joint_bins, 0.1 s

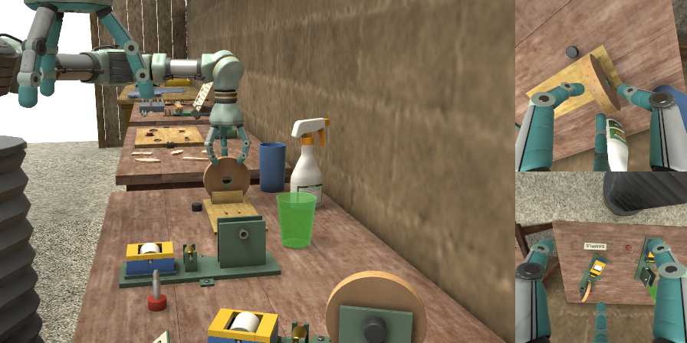R joints 116 24 -86 97 -109 127 122, 445 -78 374, 0 0 -100, 0 100 0, 142, tips 0 -82 147, 71 41 147, -71 41 147. L joints 65 85 -65 67 -127 109 65, 361 695 134, 0 0 -100, -46 89 0, 57, tips 0 35 146, 32 -18 147, -32 -19 147. Torso joints 429. Base. Camera 826 -623 420, -27 94 -23, 96 28 0

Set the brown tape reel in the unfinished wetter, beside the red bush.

128 128 128 128 128 128 128 255 128 128 128 128 128 128 128 128 128 126 128 128 128 130 125 129 77 128 126 128 127 129 128 129 129 128 128 128 128 128
